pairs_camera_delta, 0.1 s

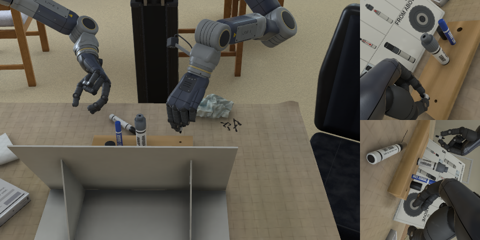R -253 -40 1256, -40 85 -34, 89 27 -36, 36, tips 15 21 124, 24 72 125, 6 73 125, -10 40 65, -21 39 60. L 1 12 1191, 1 80 60, 59 -49 64, 1, tips 15 -36 123, 16 -58 125, 7 -45 63, -10 -42 57, -22 -40 51. Base. Camera 1691, -1 -80 -60

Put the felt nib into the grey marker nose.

R: position x=+0 y=+0 z=+0 grip=+1 thumb thumb_x=+0 thumb_y=+0 thumb_z=+0 ring ring_x=+0 ring_y=+0 ring_z=-1 little little_x=+0 little_y=+0 little_z=+0 | L: position x=-7 y=-36 z=-29 rotation rx=+0.1 ry=+0.0 rz=+0.0 grip=-1 thumb thumb_x=+1 thumb_y=-8 thumb_z=-2 index index_x=+2 index_y=+9 index_z=-3 middle middle_x=+0 middle_y=-1 middle_z=-1 ring ring_x=+0 ring_y=+0 ring_z=+0 little little_x=+0 little_y=-1 little_z=-1 | base forward=+0 left=+0 turn_left=+0.0
